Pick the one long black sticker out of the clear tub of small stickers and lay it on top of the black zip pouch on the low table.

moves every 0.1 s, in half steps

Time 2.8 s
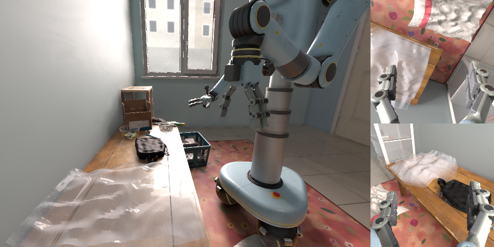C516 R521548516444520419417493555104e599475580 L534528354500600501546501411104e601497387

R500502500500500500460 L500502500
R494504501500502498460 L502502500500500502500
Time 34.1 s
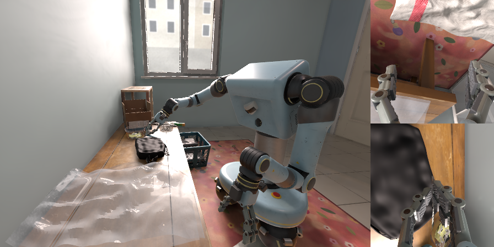C516 R444588492437573473424435503002e525547572 L540616357477597489545501411104e616598395

R512520478470524488500
R509516485479518492500
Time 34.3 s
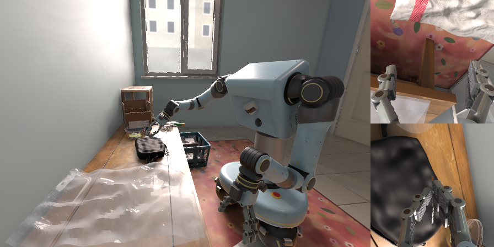C516 R445590489438572470422440517002e528552570 L540616357477597489545501411104e616598395

R505512493489512496500
R503506496494506497500
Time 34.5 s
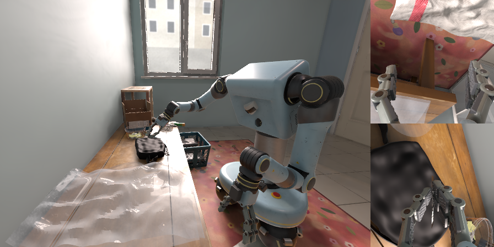C516 R446591488438572470422442524002e529555569 L540616357477597489545501411104e616598395

hold
hold
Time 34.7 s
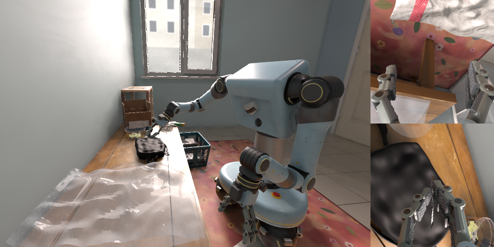C516 R446591488438572470422443525002e529556569 L540616357477597489545501411104e616598395

hold
R500510500
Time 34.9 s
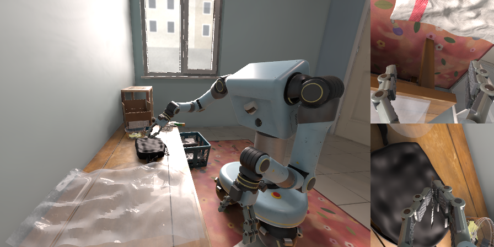C516 R446591488438572470422443525002e529556569 L540616357477597489545501411104e616598395

R500520500
R500532500
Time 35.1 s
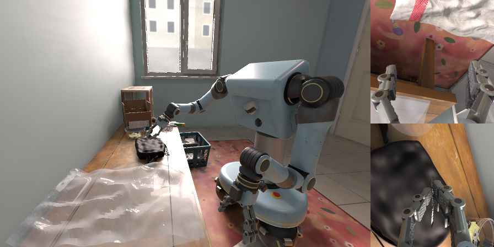C516 R446594488438572470422443525002e530558568 L540616357477597489545501411104e616598395

R500538502502500502500
R500534502
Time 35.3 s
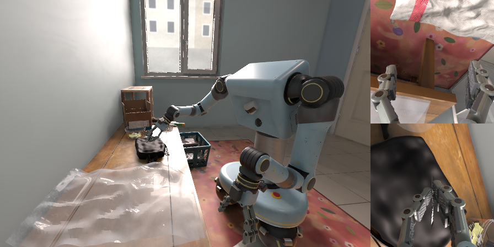C516 R446598488437572470422442525002e532562566 L540616357477597489545501411104e616598395

R500526500
R500520500
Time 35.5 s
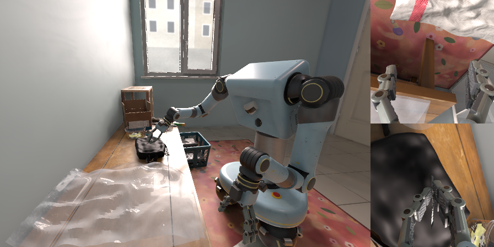C516 R446600488437572470422442525002e534565565 L540616357477597489545501411104e616598395

R500516500500500500515
R504508499
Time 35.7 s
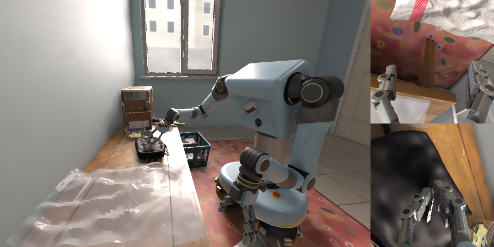C516 R446602488437572470422442525009e535566564 L540616357477597489545501411104e616598395

R506502499
R504500499
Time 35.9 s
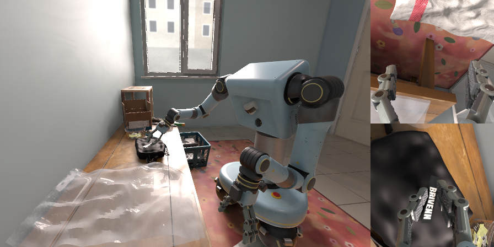C516 R447602488437572470422442524017e536566564 L540616357477597489545501411104e616598395

hold
hold
hold
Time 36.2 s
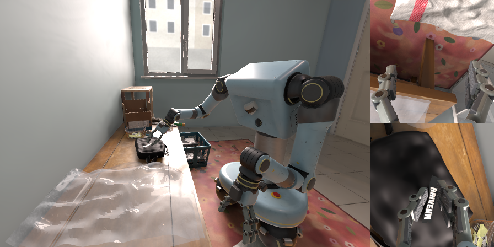C516 R447602488437572470422442525017e536566564 L540616357477597489545501411104e616598395

R506496501
R511488504
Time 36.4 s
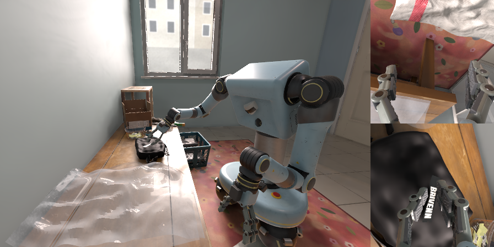C516 R447601488437572470422442525017e535565565 L540616357477597489545501411104e616598395

R517478507500500498500
R519472508504500499540
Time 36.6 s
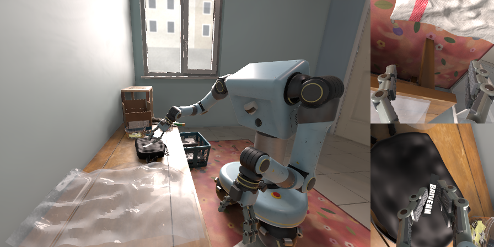C516 R449598489438572471422442524017e534560568 L540616357477597489545501411104e616598395

R515460507515498497540
R507450505523496496540
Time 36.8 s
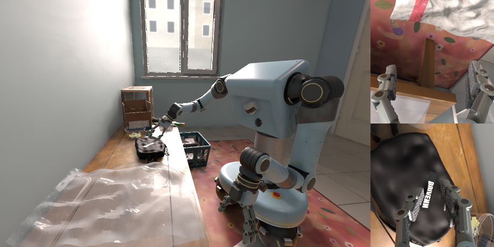C516 R451594490438574473421442521030e531555570 L540616357477597489545501411104e616598395

R501444504529494495540
R499444504531494496540
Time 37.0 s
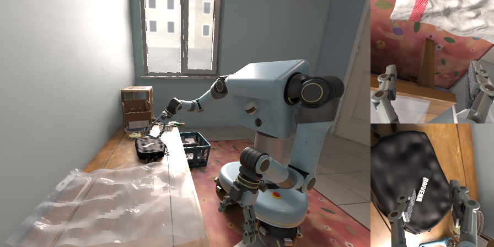C516 R451586490440578482420441511064e527556568 L540616357477597489545501411104e616598395

R500450502527494495540
R500458502523496496533
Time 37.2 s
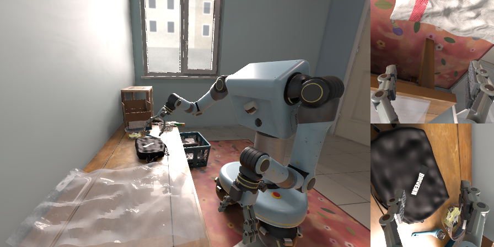C516 R451582490442580487419442505085e524561562 L540616357477597489545501411104e616598395

R500472502517496497500
R502482500513498498500
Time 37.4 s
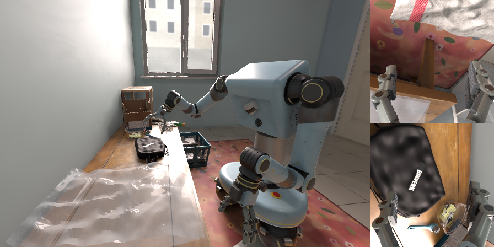C516 R451579491443582491418443500104e522565557 L540616357477597489545501411104e616598395

hold
hold
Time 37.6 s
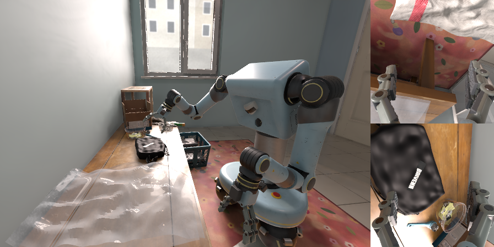C516 R451577490443582493418443499104e521567555 L540616357477597489545501411104e616598395

hold
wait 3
R500500500
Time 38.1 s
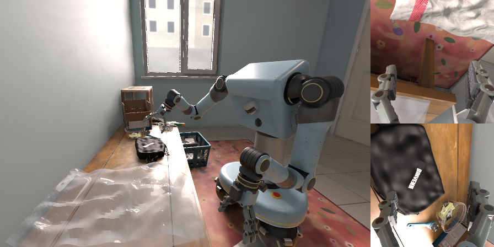C516 R451577491443582493418443499104e521568554 L540616357477597489545501411104e616598395

hold
hold
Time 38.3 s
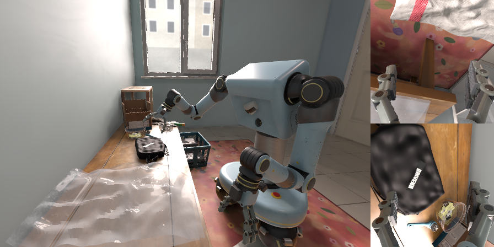C516 R451577490443582493418443499104e521568554 L540616357477597489545501411104e616598395

hold
hold
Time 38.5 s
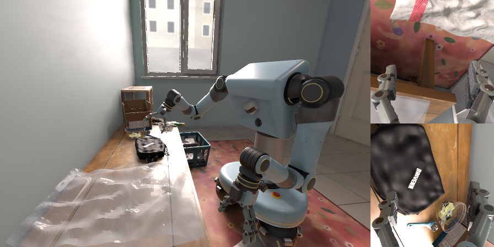C516 R451577491443582493418443499104e521568554 L540616357477597489545501411104e616598395

hold
hold
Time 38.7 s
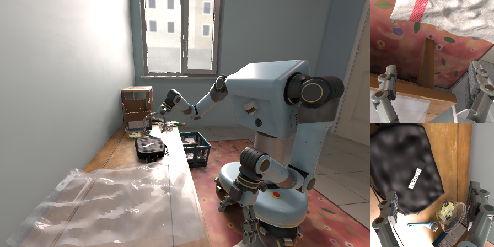C516 R451577491443582493418443499104e521568554 L540616357477597489545501411104e616598395

hold
hold
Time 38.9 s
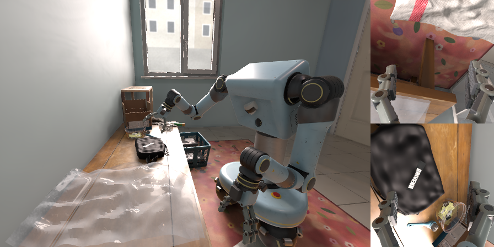C516 R451577491443582493418443499104e521568554 L540616357477597489545501411104e616598395

done
